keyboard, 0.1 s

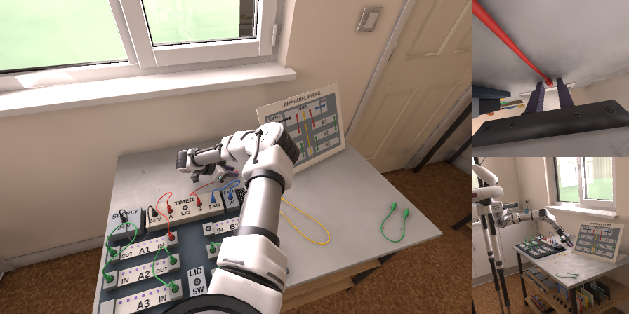R -11 641 586, 70 62 36, -46 0 89, 25. Base. Camera 656, 0 69 72, 100 0 0

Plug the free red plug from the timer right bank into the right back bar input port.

> x22
